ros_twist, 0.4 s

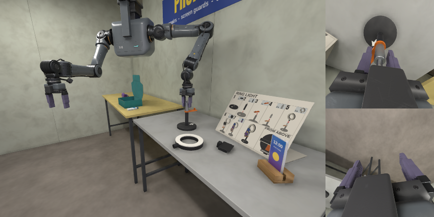R 610 -198 242, 0 0 -100, 0 -100 0, 94. L 204 471 168, 0 0 -100, -41 -91 0, 38. Base. Camera 1237 574 417, -93 -25 -25, -26 97 -3

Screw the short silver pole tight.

right_twist: {linear: {x: 0.000, y: 0.000, z: 0.000}, angular: {x: 0.00, y: 0.00, z: 0.00}}
right_gripper: {position: 0.094}
left_twist: {linear: {x: 0.000, y: 0.000, z: 0.000}, angular: {x: 0.00, y: 0.00, z: 0.00}}
left_gripper: {position: 0.017}
cmd_vel: {linear: {x: 0.000, y: 0.000}, angular: {z: 0.000}}
